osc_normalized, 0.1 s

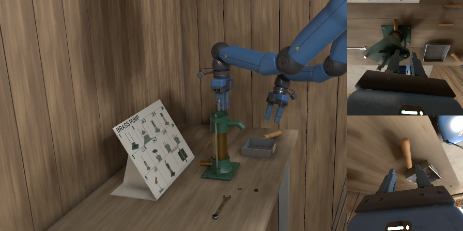R 459 -438 883, 21 31 -92, -82 57 0, 51. L 593 -53 1038, 0 0 -100, -17 -98 0, 30. Base. Camera 126 1576 1497, 37 -89 -27, -93 -37 -6

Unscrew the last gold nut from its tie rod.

[0.000, 0.000, 0.000, 0.000, 0.000, 0.000, -0.10, -0.002, -0.001, 0.001, 0.000, 0.000, 0.000, 0.85, 0.000, 0.000, 0.000]
